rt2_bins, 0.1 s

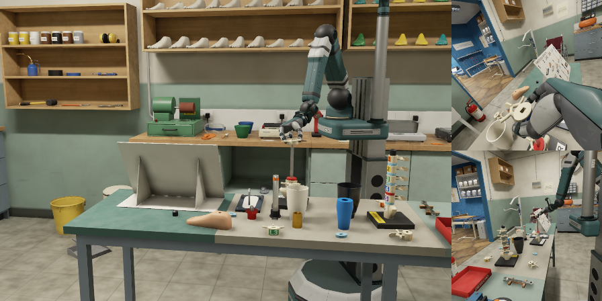R 403 396 273, 2 84 -54, 99 -9 -9, 25, tips 15 18 124, 15 72 126, 7 43 67. Base. Camera 849 2073 546, -10 -98 -18, -99 10 0

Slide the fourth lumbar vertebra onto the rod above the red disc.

0 128 129 126 125 122 132 227 128 128 128 128 128 128 128 128 128 128 128 128
